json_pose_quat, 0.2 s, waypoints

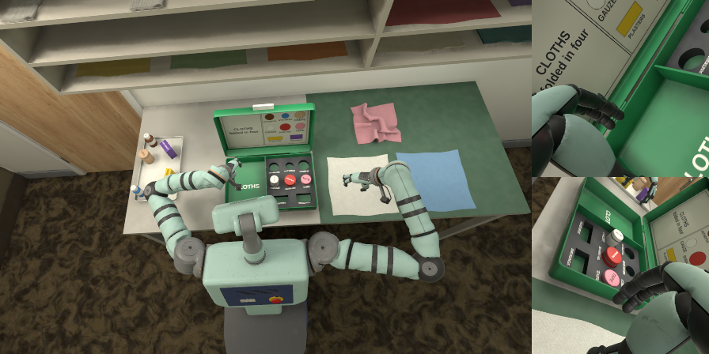R 367 -380 181, 0 0 -100, 46 89 0, 48, tips 13 9 104, 18 69 106, 3 70 105. L 478 86 129, 0 0 -100, -95 30 0, 70, tips 12 3 105, 18 -81 106, 3 -80 105. Base. Camera -11 -97 1209, 40 5 -92, -4 -100 -7
{"right": {"position": [0.367, -0.380, 0.181], "rotation": [0.000, -0.235, -0.972, -0.001], "gripper": 0.048, "thumb": [0.013, 0.009, 0.104], "index": [0.018, 0.069, 0.106], "middle": [0.003, 0.070, 0.105]}, "left": {"position": [0.478, 0.086, 0.129], "rotation": [0.001, -0.590, 0.807, -0.001], "gripper": 0.070, "thumb": [0.012, 0.003, 0.105], "index": [0.018, -0.081, 0.106], "middle": [0.003, -0.080, 0.105]}, "base": [0.000, 0.000, 0.000]}

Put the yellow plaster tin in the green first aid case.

{"right": {"rotation": [0.001, -0.235, -0.972, 0.000]}, "left": {"position": [0.483, 0.124, 0.131], "rotation": [0.001, -0.601, 0.800, -0.001], "gripper": 0.076, "thumb": [0.012, 0.005, 0.105], "index": [0.018, -0.083, 0.106], "middle": [0.003, -0.084, 0.105]}}
